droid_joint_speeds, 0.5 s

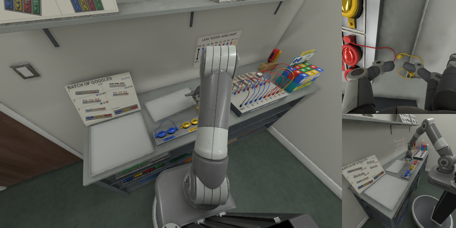R joints 16 39 -11 95 0 53 -70, 609 -236 880, 6 2 -100, 93 36 7, 20, tips 0 -23 158, 30 125 157, 0 20 160, -30 124 157. Torso joints 729. Base. Camera 13 139 1592, 61 -15 -78, -24 -97 0

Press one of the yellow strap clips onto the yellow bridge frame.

[-0.23, -0.06, -0.17, 0.20, 0.08, -0.41, 0.49, 0.86, 0.000, 0.000, 0.000, 0.000, 0.000, 0.000, 0.000, 0.002, 0.000, 0.000, 0.000, 0.000, 0.000, 0.000, 0.000, 0.000]
